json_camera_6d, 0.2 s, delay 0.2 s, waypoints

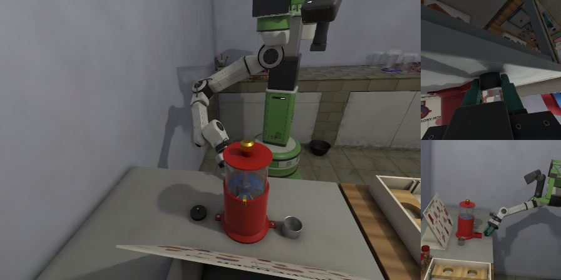R 120 151 738, 47 85 -23, 83 -34 43, 36. Base. Camera 536, -7 -86 -51
{"arm": {"position": [0.120, 0.151, 0.738], "rotation": [-0.291, 0.397, 0.871, 0.834, -0.340, 0.434], "gripper": 0.036}, "base": [0.000, 0.000, 0.000]}

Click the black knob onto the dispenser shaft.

{"arm": {"position": [0.120, 0.149, 0.737], "rotation": [-0.294, 0.395, 0.871, 0.834, -0.338, 0.435], "gripper": 0.000}, "base": [0.000, 0.000, 0.000]}
